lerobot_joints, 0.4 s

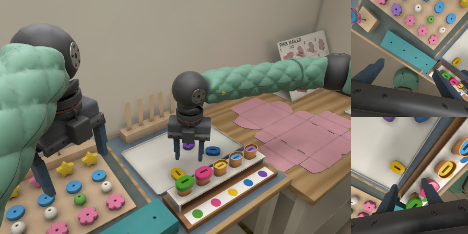R joints 77 42 -78 102 -99 95 -56, 790 -170 115, 0 0 -100, -91 -42 0, 54. L joints 93 34 -83 90 92 -99 56, 858 125 273, 0 0 -100, 0 -100 0, 110. Torso joints 691. Camera 519 324 601, 45 -71 -54, -85 -53 -1
{"right_j1.pos": 76.9, "right_j2.pos": 41.7, "right_j3.pos": -77.7, "right_j4.pos": 102.0, "right_j5.pos": -99.2, "right_j6.pos": 95.2, "right_j7.pos": -56.2, "right_grip.pos": 49, "left_j1.pos": 93.2, "left_j2.pos": 33.9, "left_j3.pos": -82.7, "left_j4.pos": 89.7, "left_j5.pos": 92.1, "left_j6.pos": -98.8, "left_j7.pos": 56.1, "left_grip.pos": 100, "t1.pos": 690.7}

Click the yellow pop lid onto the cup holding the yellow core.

{"right_j1.pos": 77.1, "right_j2.pos": 40.9, "right_j3.pos": -79.0, "right_j4.pos": 99.0, "right_j5.pos": -99.9, "right_j6.pos": 93.7, "right_j7.pos": -76.2, "right_grip.pos": 49, "left_j1.pos": 93.2, "left_j2.pos": 33.9, "left_j3.pos": -82.7, "left_j4.pos": 89.7, "left_j5.pos": 92.1, "left_j6.pos": -98.8, "left_j7.pos": 56.1, "left_grip.pos": 100, "t1.pos": 690.7}
